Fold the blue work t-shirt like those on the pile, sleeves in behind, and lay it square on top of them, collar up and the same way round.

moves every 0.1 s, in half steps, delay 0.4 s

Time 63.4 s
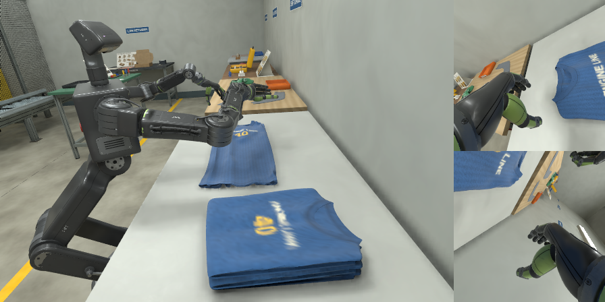C524 R545577548595529513483511598075t515502625i521591625m504591625r488592622l473590609e488569445 L479589618513599506410514458075t515498624i521409625m504408625r487407622l473408608e379570618

R495536449503522562500
R488530454503518557500
R483520460504514552500
R479512465505512551500
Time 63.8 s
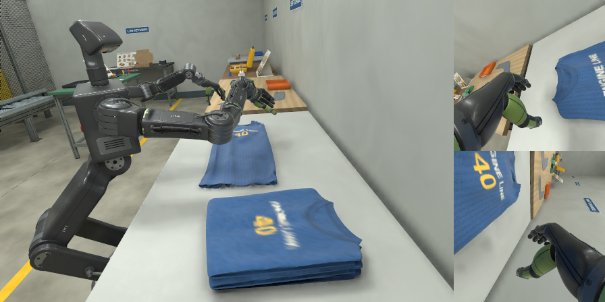C524 R544589538569572499499503600075t515502625i521591625m504591625r488592622l473590609e488568445 L479589618513599506410514458075t515498624i521409625m504408625r487407622l473408608e379570618

R477506471506510546500
R476502475505506541500e501492496
R477498478505504535500
R480492481506504531500
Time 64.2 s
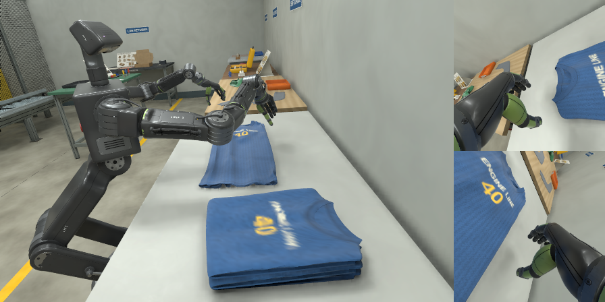C524 R539595530534594495509502600075t515502625i521591625m504591625r488592622l473590609e488568444 L479589618513599506410514458075t515498624i521409625m504408625r487407622l473408608e379570618

R480494486504502527500
R485492490504500521500
R486492491504500517500
R491494492503500513500
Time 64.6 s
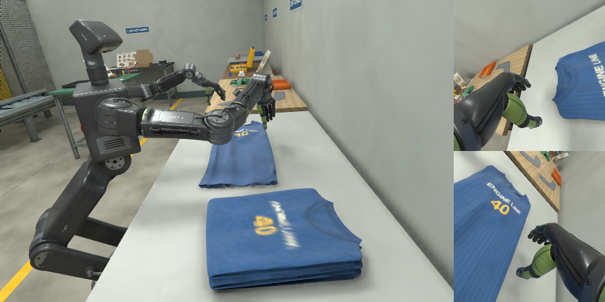C524 R533596525507600498513501599075t515502625i521591625m504591625r488592622l473590609e488568443 L479589618513599506410514458075t515498624i521409625m504408625r487407622l473408608e379570618

R494496495
hold
hold
hold
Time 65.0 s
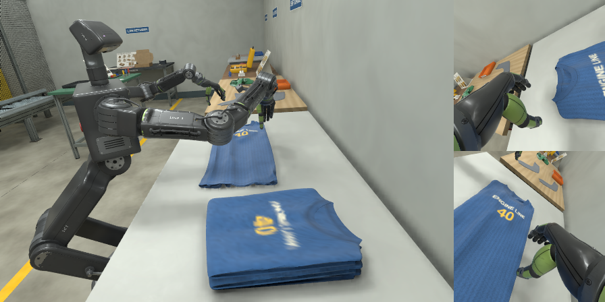C524 R530595524494600501513500599075t515502625i521591625m504591625r488592622l473590609e488568443 L479589618513599506410514458075t515498624i521409625m504408625r487407622l473408608e379570618

hold
hold
R500498497
hold
R500498497
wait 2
L499498489500498500500
R498500499 L498498480500494500500
R501502498502500501500 L497498472500490500500
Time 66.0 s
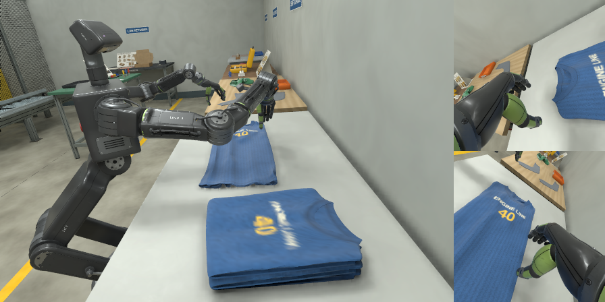C524 R530594524493600501513500599075t515502625i521591625m504591625r488592622l473590609e488568443 L479589618513599506410514458075t515498624i521409625m504408625r487407622l473408608e379570618

L497498469499490502500
R500500500 L496498463497488500500
R500500500500498500500 L497498459498486499500
R500502500 L498498455499486502500
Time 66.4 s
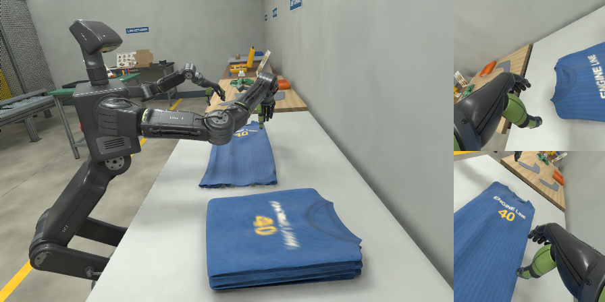C524 R530595524493600501513500599075t515502625i521591625m504591625r488592622l473590609e488568443 L478589615512599506412514454075t515498624i521409625m504408625r487407622l473408608e380571618

R503502500 L498498452499484502500
R503504500 L498500449497482500500
R503504500500498500500 L497500446497482500500
R502506501 L497500443497482500500
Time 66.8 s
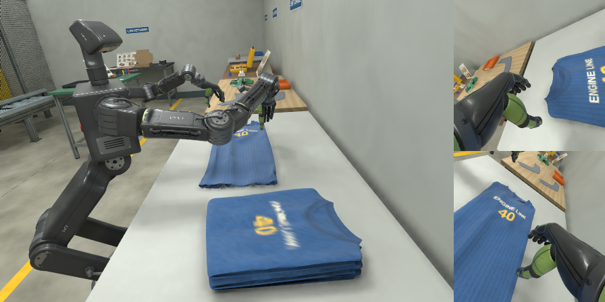C524 R531595524493600501512500599075t515502625i521591625m504591625r488592622l473590609e488568444 L478589606511599505417513445075t515498624i521409625m504408625r487407622l473408608e385571617

R502506501502498501500 L497502441497480500500
R502506501 L497502441499480502500
R502506501500498500500 L498502439497480503500e553498473
R502506501 L498504436496478502500e552484475
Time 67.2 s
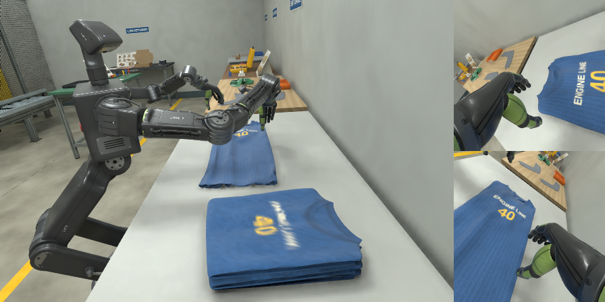C524 R532597524492600501511500599075t515502625i521591625m504591625r488592622l473590609e488568445 L478589595511599505426511434075t515498624i521409625m504408625r487407622l473408608e393573613

R503506503500498500500 L496504435497478500500e552470475
R503508503 L498504436497478500500e549464475
R500508503500498500500 L498504436496478502500e549446475
R500508503500498500500 L498506436496478502500e547430474
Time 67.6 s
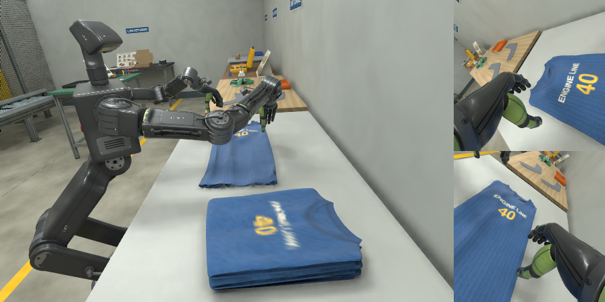C524 R533599525492600501510500600075t515502625i521591625m504591625r488592622l473590609e488569446 L477591582509599504437509423075t515498624i521409625m504408625r487407622l473408608e403573608

R500508503500498500500e500498510 L498508436496478499500e545434467
R500506503500498500500e499492507 L498510436496478499500e547444461
R500508503e500498510 L498514433496478499500e545454451
R500512503500498500500 L499520435496480499500e545466449
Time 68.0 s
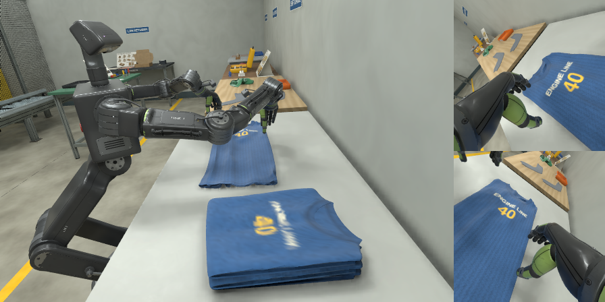C524 R533601526491600501508500600075t515502625i521591625m504591625r488592622l473590609e488570448 L477592568508600504451507413075t515498624i521409625m504408625r487407622l473408608e414561603

R500510503 L499518438496480499500e543474445
R499510504 L498520442497480500500e539484446
R499510504501498498500 L500524446498482499500e533486450
R500510503 L501524452497484497500e528488453
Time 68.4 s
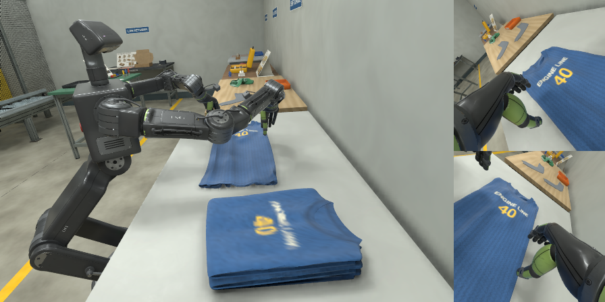C524 R534604526491600501507500600075t515502625i521591625m504591625r488592622l473590609e488569450 L477596553508600502466505406075t515498624i521409625m504408625r487407622l473408608e424551593

R500512503 L501524457496484499500e525490453
R499514504500498500500 L501524464497484500500e520490460
R499514504 L500524472498486499500e516492464
R499516502 L501526477498488499500e514504470
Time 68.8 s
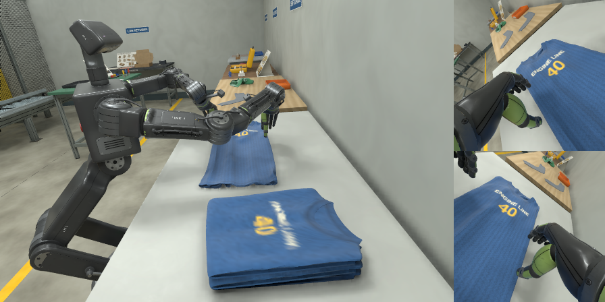C524 R535606527491600502506499600075t515502625i521591625m504591625r488592622l473590609e488570451 L478601541509600502479504402075t515498624i521409625m504408625r487407622l473408608e431547582

R499516502 L501528480497492500500
R499518502 L500528484497494500500
R497518503 L499528489500494500500
R499514502 L498524490500496500500
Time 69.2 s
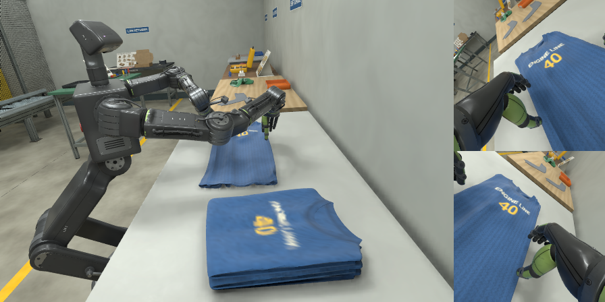C524 R535610528491600502505499600075t515502625i521591625m504591625r488592622l473590609e487572452 L478607534509600501490502400075t515498624i521409625m504408625r487407622l473408608e435546573

R499510502 L498518493
R497506500 L498508496498498499500
hold
L499498502500500500500
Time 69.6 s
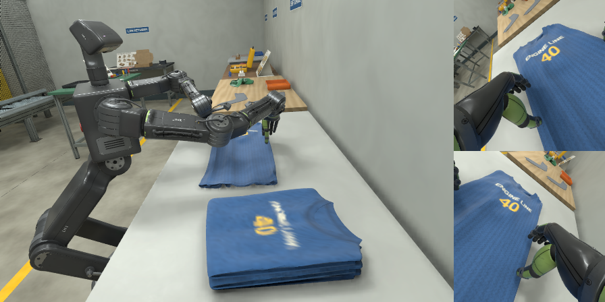C524 R535614528491600502505499600075t515502625i521591625m504591625r488592622l473590609e487573453 L479614531508600501495501400075t515498624i521409625m504408625r487407622l473408608e437551570

hold
hold
L497498500
R497496503 L496498502
hold
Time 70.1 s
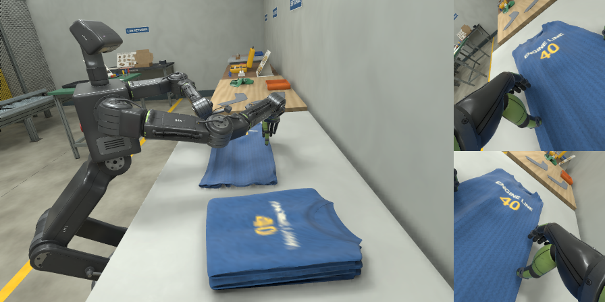C524 R535615528491600502505499600075t515502625i521591625m504591625r488592622l473590609e487574453 L479615531509600501495501400075t515498624i521409625m504408625r487407622l473408608e437552569

R496496502 L496498502
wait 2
R496500502 L497502500
R496504502 L496504502
R494508501 L496506502
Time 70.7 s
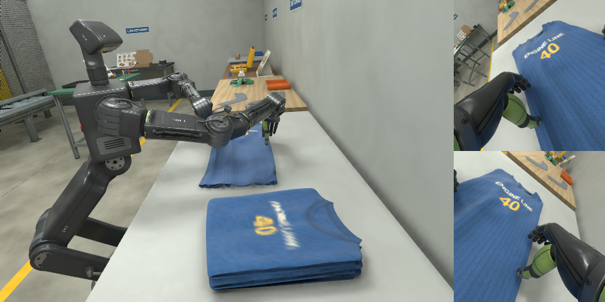C524 R535615528491600502505499600075t515502625i521591625m504591625r488592622l473590609e487574453 L479615531509600501495501400075t515498624i521409625m504408625r487407622l473408608e437552570

R494508501 L496510502
R494510501 L494512501
R493512502 L494512501
R493514502 L494512501
R494514501 L494512501
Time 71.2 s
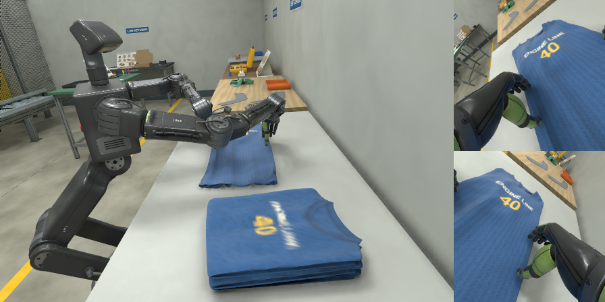C524 R535617528491600502505499600075t515502625i521591625m504591625r488592622l473590609e486575453 L479617531509600501495501400075t515498624i521409625m504408625r487407622l473408608e437553570

R494512501 L496512502
R496510502 L496510502
R496508502 L496508502t500501500
R496504502 L494506501
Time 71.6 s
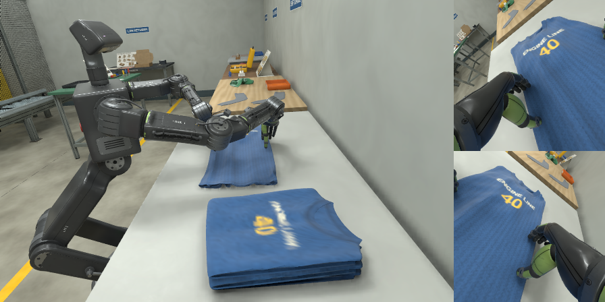C524 R534620529491600502505499600075t515502625i521591625m504591625r488592622l473590609e486577453 L478620531509600501495501400075t515498624i521409625m504408625r487407622l473408608e437555570

L494504501
R497500500 Lm500500501
hold
Rt501500500
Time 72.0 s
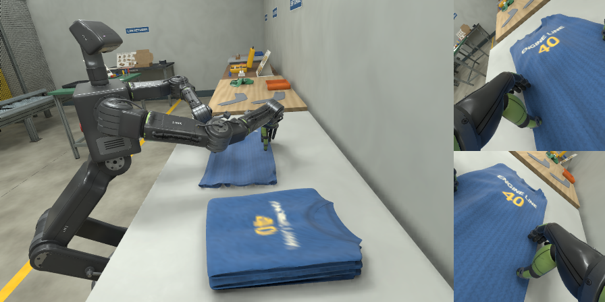C524 R534622529491600502505499600075t515501625i521591625m504591625r488592622l473590609e486578453 L478622531509600501496501400074t515498624i521409625m504408625r487407622l473408608e437556570

R497500500 Lt499502501
R497502500502500501500m501501500 L497504500
R497504500503500500500i500499500m501500500r500496500l499500500 L497506500502500501500t499499500i500502500r500505500l500503501
Rt501508501i499495501m500498500r500493500l499498500 Lt500492500i500505501m500502500r500507500l500505501
Rt501518501i499491501m500495500 Lt500482499i499510501m500504500
Rt501524499i500488500m500494499 Lt501473498i499514500m500507500
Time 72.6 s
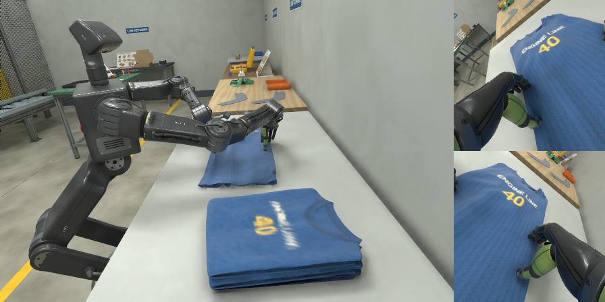C524 R534622529491600502505499600075t515501624i521591625m504591625r488592622l473590609e485578453 L477622531509600501496501400075t515498625i521409625m504408625r487407622l473408608e437556570

Rm500495500r500498500l499501499 Lt501479498i500510499r500503500l499499499
Ri500492499m500493500r500493500l499496499 Lt500488498i500508499m500509499r500509500l499505499
Rt500506499i500493499m500491500r500490500l499495499 Li500506499m500509499r500510500l498505499
Rt500499500i500498500m500496500r500495500l500497499 Lt499503500i500501500m500505500r500505500l499503499
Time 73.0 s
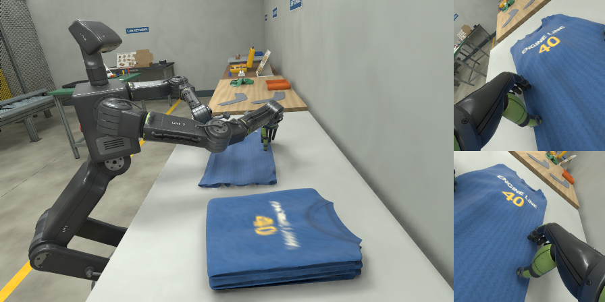C524 R534622529491600502505498600062t515509625i521585626m504588625r488586622l473585610e485578453 L477622531509600501496502400061t516489625i521416626m504411625r487414622l474416610e437556570

Rt499490501i500506500m500503500r500504500l500505500 Lt499513502i500493501m500498501r500495500l500494499
Rt499484501i500511500m500507500r500509500l500509500 Lt499518502i500488501m500494501r500490500l500491499
Rt499484500i500510500m500506500r500508500 Lt499518501i500488500m500494501
Rt499486500i500507500l500503499 Lt499516500i500491499m499495500
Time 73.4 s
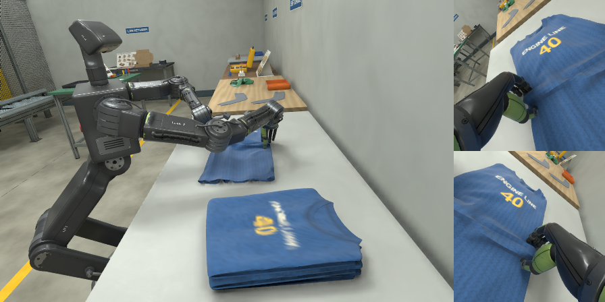C524 R534623529491600502505498600038t516524624i521575625m504579625r488578622l472579610e485578453 L477622531509600502496502400036t516474623i521426625m504420624r488423622l472422610e437556570

Rt500489500i500502500 Lt499513500l500498500
Rt500492500 Lt499510500i501500500m499497501
Rt500499500r500496500l500497500 Lt500501500i500502501m500499501r500504500l500503500
Rt500511500i500496500m500498500r500494500l500495500 Lt500489500i500506501m500502501r500505500l500506500
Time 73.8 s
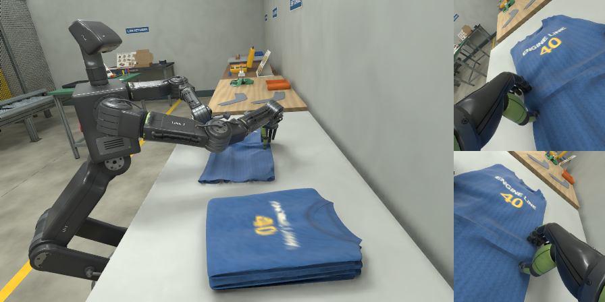C524 R534622529491600503505498600060t515511624i521585625m504586625r488586622l472588610e485578453 L477622532509600501496502400058t516488624i521414625m504415625r487414622l472413609e437556570

Rt501522499i500490500m500495500 Lt501476499i500511500m500505500
Rt501532496i500486499m500493499l500498500 Lt502466495i500516499m500509499
Rt501527495i500486499m500492499r500496500l500496500 Lt502468493i500516498m500511499r500504500l500503500
Rt500514497i500490499m500491499r500492500l500492500 Lt501482495i500512498m500511499r500509500l500508500
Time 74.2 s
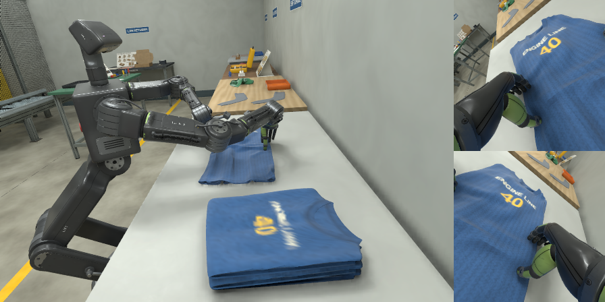C524 R534623529491600502505498600067t515505624i521586625m504586625r488585622l472586609e485578453 L477622531509600501496502400068t515496624i521413625m504413625r488416622l472414609e437556570

Rt500501500m500493500r500490500l500490500 Lt500498500m500508500r500511500l500510500
R497500497t499495502i500497500m500495501r500491500l500491500 Lt499506503i500503500m500505501r500510500l500509500
Rt499494502r500494500l500494500 Lt499508503r500507500l501507500
Rt499494502i500500501r500496500l500496500 Lt499507503i500500501
